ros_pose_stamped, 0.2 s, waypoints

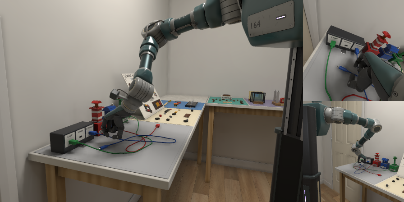R 481 -282 28, 14 10 -98, 59 -81 0, 12, tips 17 28 107, 17 66 108, 6 43 74, -10 40 66, -22 40 59. Base. Camera 524 428 281, -27 -95 -15, -96 27 1
pose: {position: {x: 0.4809, y: -0.2819, z: 0.0284}, orientation: {x: -0.947, y: -0.310, z: -0.085, w: 0.026}}
gripper: {position: 0.0120}
thumb: {thumb_x: 0.0174, thumb_y: 0.0277, thumb_z: 0.1066}
index: {index_x: 0.0175, index_y: 0.0663, index_z: 0.1079}
middle: {middle_x: 0.0065, middle_y: 0.0432, middle_z: 0.0737}
ring: {ring_x: -0.0101, ring_y: 0.0404, ring_z: 0.0662}
little: {little_x: -0.0219, little_y: 0.0395, little_z: 0.0593}
base: {forward: 0.0000, left: 0.0000, turn_left: 0.000}

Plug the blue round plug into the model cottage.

pose: {position: {x: 0.4812, y: -0.2799, z: 0.0267}, orientation: {x: -0.945, y: -0.315, z: -0.085, w: 0.029}}
gripper: {position: 0.0125}
thumb: {thumb_x: 0.0169, thumb_y: 0.0272, thumb_z: 0.1063}
index: {index_x: 0.0176, index_y: 0.0662, index_z: 0.1075}
middle: {middle_x: 0.0065, middle_y: 0.0435, middle_z: 0.0736}
ring: {ring_x: -0.0101, ring_y: 0.0404, ring_z: 0.0663}
little: {little_x: -0.0216, little_y: 0.0395, little_z: 0.0594}
base: {forward: 0.0003, left: -0.0002, turn_left: 0.000}
